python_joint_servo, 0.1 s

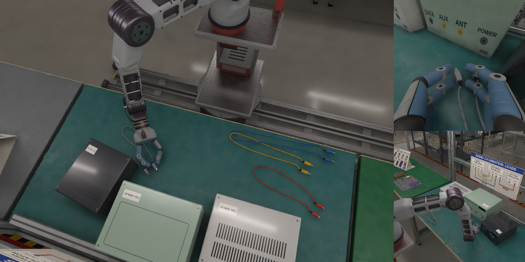R joints 31 75 94 -70 -57 95, 814 -150 29, 73 49 -48, 59 -80 9, 22, tips 18 -19 147, 18 19 147, -18 19 147, -18 -19 146. Torso joints 564. Base. Camera 1059 192 1092, -37 -17 -91, -31 95 -6
arm.servo_j([0.542, 1.317, 1.648, -1.224, -1.003, 1.656])
arm.gripper.move(0.022)
arm.move_thumb(0.018, -0.019, 0.147)
arm.move_index(0.018, 0.019, 0.147)
arm.move_middle(-0.018, 0.019, 0.147)
arm.move_ring(-0.018, -0.019, 0.146)
torso.move(0.564)
base.move(0.000, 0.000, 0.000)

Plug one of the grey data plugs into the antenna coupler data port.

arm.servo_j([0.540, 1.319, 1.645, -1.223, -1.002, 1.656])
arm.gripper.move(0.010)
arm.move_thumb(0.018, -0.013, 0.146)
arm.move_index(0.018, 0.013, 0.146)
arm.move_middle(-0.018, 0.013, 0.146)
arm.move_ring(-0.018, -0.015, 0.146)
